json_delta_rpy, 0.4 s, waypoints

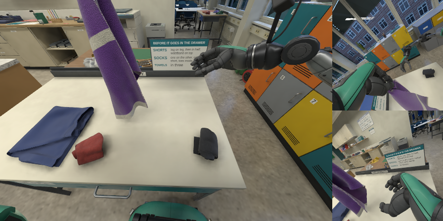R 533 -56 1058, -10 86 -50, 99 11 -1, 44, tips 15 17 124, 21 76 126, 4 76 126, -13 77 122, -27 79 109. L 512 206 1347, 7 -23 -97, -28 93 -24, 0, tips 22 -42 124, 22 -57 127, 3 -45 123, -12 -47 122, -28 -49 109. Base. Head 6 36. Camera 172 9 1232, 68 8 -73, 10 -100 -2

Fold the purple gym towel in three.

{"right": {"position": {"x": -0.1, "y": 0.0, "z": 0.0}, "grip": 0.46, "thumb": {"thumb_x": 0.1, "thumb_y": -0.2, "thumb_z": 0.0}, "index": {"index_x": 0.0, "index_y": 0.1, "index_z": 0.0}, "middle": {"middle_x": 0.0, "middle_y": 0.1, "middle_z": 0.0}, "ring": {"ring_x": 0.0, "ring_y": -0.2, "ring_z": -0.1}, "little": {"little_x": 0.1, "little_y": 0.2, "little_z": 0.0}}, "left": {"position": {"x": -0.2, "y": -0.2, "z": 0.3}, "thumb": {"thumb_x": -1.4, "thumb_y": -37.1, "thumb_z": -21.4}, "index": {"index_x": -4.4, "index_y": 29.5, "index_z": -13.1}, "middle": {"middle_x": 1.7, "middle_y": 5.9, "middle_z": -3.6}, "ring": {"ring_x": 0.0, "ring_y": -0.1, "ring_z": 0.0}, "little": {"little_x": 0.1, "little_y": -0.3, "little_z": 0.0}}, "head": {"pan": -0.1, "tilt": 0.0}}
